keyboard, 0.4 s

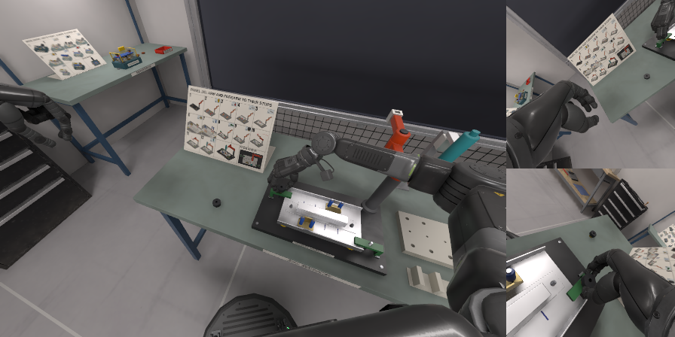R 104 530 400, -2 100 1, -100 -2 -1, 23, tips 14 28 124, 24 65 125, 6 66 125, -10 43 56, -22 42 51. L -424 246 319, 0 100 0, -44 0 -90, 12, tips 15 -33 125, 24 -60 126, 6 -61 125, -10 -40 66, -22 -39 60. Base. Head -9 47. Camera 616, 0 73 68, 100 0 0

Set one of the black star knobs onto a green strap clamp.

R> s1 k1 e32 x16 thumb 2 6 -4 index -1 -3 -1 middle 0 -3 -2 L> s1 x1
